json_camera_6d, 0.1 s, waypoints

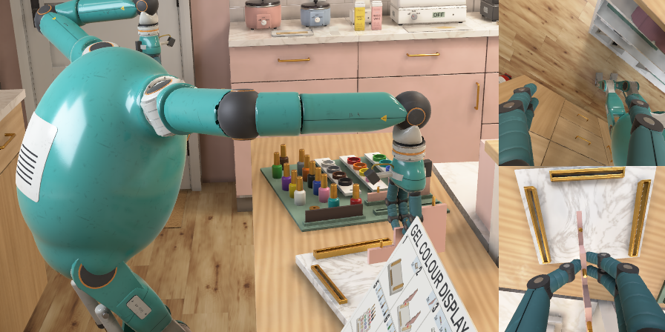R 297 117 1447, 4 92 38, -27 -36 89, 2, tips 0 -7 145, 12 12 146, -12 12 146. L -287 -245 2255, 4 94 34, 53 27 -80, 126, tips 0 75 145, 12 -74 147, -12 -74 147. Base. Camera 750, -4 -94 -34
{"right": {"position": [0.297, 0.117, 1.447], "rotation": [-0.962, 0.139, -0.237, -0.272, -0.360, 0.892], "gripper": 0.002, "thumb": [0.000, -0.007, 0.145], "index": [0.012, 0.012, 0.146], "middle": [-0.012, 0.012, 0.146]}, "left": {"position": [-0.287, -0.245, 2.255], "rotation": [0.847, -0.213, 0.487, 0.530, 0.269, -0.804], "gripper": 0.126, "thumb": [0.000, 0.075, 0.145], "index": [0.012, -0.074, 0.147], "middle": [-0.012, -0.074, 0.147]}, "base": [0.000, 0.000, 0.000]}

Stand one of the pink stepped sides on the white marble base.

{"right": {"position": [0.290, 0.131, 1.413], "rotation": [-0.978, 0.108, -0.181, -0.209, -0.365, 0.907], "gripper": 0.000, "thumb": [0.000, 0.012, 0.134], "index": [0.012, -0.005, 0.139], "middle": [-0.012, -0.004, 0.139]}, "left": {"position": [-0.286, -0.245, 2.255], "rotation": [0.847, -0.213, 0.487, 0.530, 0.270, -0.804], "gripper": 0.126, "thumb": [0.000, 0.075, 0.145], "index": [0.012, -0.074, 0.147], "middle": [-0.012, -0.074, 0.147]}, "base": [0.000, 0.000, 0.000]}
